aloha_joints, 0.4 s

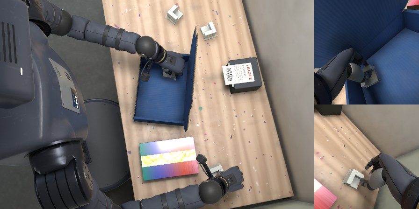R joints 0 22 4 94 25 -58 -6, 503 -349 68, 0 0 -100, 100 5 0, 20, tips 15 22 124, 16 71 125, 6 44 74, -10 40 66, -21 39 59. L joints 4 20 -35 98 14 -51 5, 457 85 36, 4 0 -100, -86 52 -3, 3, tips 15 -34 124, 16 -60 125, 7 -45 63, -10 -43 56, -22 -42 51. Torso joints 859. Base. Camera 259 -268 1266, 8 20 -98, 95 -32 1
[0.078, 0.343, -0.605, 1.705, 0.251, -0.893, 0.092, 0.04, 0.015, -0.034, 0.124, 0.016, -0.060, 0.125, 0.007, -0.045, 0.063, -0.010, -0.043, 0.056, -0.022, -0.042, 0.051, 0.000, 0.381, 0.072, 1.640, 0.443, -1.020, -0.103, 0.21, 0.015, 0.022, 0.124, 0.016, 0.071, 0.125, 0.006, 0.044, 0.074, -0.010, 0.040, 0.066, -0.021, 0.039, 0.059, 0.859, 0.000, 0.000, 0.000]

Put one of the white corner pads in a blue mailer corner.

[0.079, 0.348, -0.603, 1.707, 0.256, -0.894, 0.091, 0.05, 0.015, -0.032, 0.124, 0.016, -0.061, 0.125, 0.007, -0.045, 0.063, -0.010, -0.043, 0.056, -0.022, -0.042, 0.051, 0.000, 0.381, 0.072, 1.640, 0.443, -1.020, -0.103, 0.21, 0.015, 0.022, 0.124, 0.015, 0.071, 0.125, 0.007, 0.044, 0.074, -0.010, 0.041, 0.067, -0.021, 0.039, 0.060, 0.859, 0.000, 0.000, 0.000]
